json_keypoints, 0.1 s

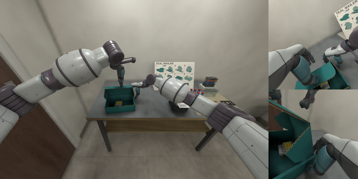R 881 19 49, -13 31 -94, 71 69 13, 56, tips 21 20 153, 30 96 155, 6 96 155. L 807 93 237, 0 0 -100, -99 -13 0, 49, tips 21 -23 153, 30 -93 155, 6 -93 155. Base. Head 0 34. Camera 239 0 558, 82 0 -57, 0 -100 0
{"right": {"points": [896.3, -18.3, 162.1, 853.9, -7.4, 44.1, 907.6, 45.2, 54.0], "thumb": [21.3, 19.8, 153.0], "index": [29.9, 96.0, 154.7], "middle": [5.9, 95.9, 154.6]}, "left": {"points": [808.0, 92.5, 357.4, 773.1, 88.4, 237.6, 841.8, 97.2, 237.3], "thumb": [20.9, -23.3, 153.0], "index": [30.3, -93.0, 154.8], "middle": [5.9, -93.0, 154.9]}, "base": [0.0, 0.0, 0.000], "head": [-0.001, 0.601]}

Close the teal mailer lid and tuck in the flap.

{"right": {"points": [886.7, -18.1, 162.1, 844.2, -7.7, 44.2, 897.1, 45.5, 54.0], "thumb": [21.4, 19.7, 153.0]}, "left": {"points": [798.5, 91.6, 343.9, 763.7, 87.1, 224.1, 832.1, 96.5, 223.8], "thumb": [21.1, -23.0, 153.8], "index": [30.2, -92.3, 154.7], "middle": [5.9, -92.3, 154.9]}, "base": [-0.1, 0.1, 0.000], "head": [-0.004, 0.601]}
